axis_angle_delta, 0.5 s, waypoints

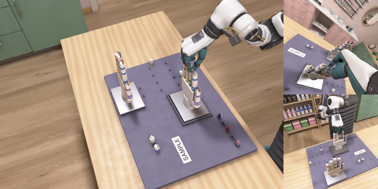R 445 -350 1079, 5 -1 -100, 94 -33 5, 0, tips 15 38 124, 17 52 126, 6 45 62, -10 42 56, -22 42 51. Base. Camera 885 211 1783, -26 -60 -76, -87 49 -9

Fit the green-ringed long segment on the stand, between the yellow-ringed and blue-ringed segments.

position: -0.2 0.1 -1.4; rotation: 0.10 -0.03 0.99 0.5; thumb: 0.6 2.5 -1.1; index: 0.4 -2.5 -1.3; middle: 0.0 0.0 0.0; ring: 0.0 0.1 0.0; little: 0.1 -0.1 0.1
base: 0.0 0.0 0.0
